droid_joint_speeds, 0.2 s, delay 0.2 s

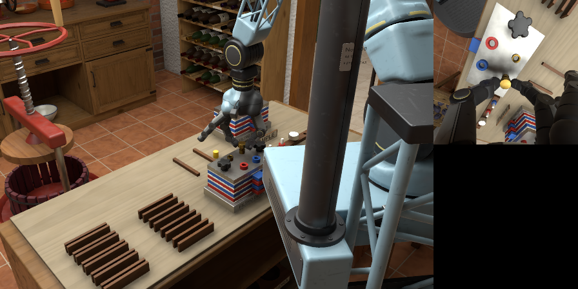R joints -13 38 11 121 -19 23 -24, 567 211 162, 0 0 -100, 45 89 0, 19, tips 0 -23 175, 30 118 162, 0 19 177, -30 118 163. Torso joints 685. Base. Camera -529 393 810, 86 -8 -51, -10 -99 -1

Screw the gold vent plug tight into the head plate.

[-0.32, 0.00, -0.38, -0.01, 0.66, -0.03, 1.19, 0.98, 0.000, 0.000, 0.000, 0.000, -0.023, 0.012, 0.000, 0.000, 0.000, 0.000, -0.024, 0.013, 0.000, 0.000, 0.000, 0.00]
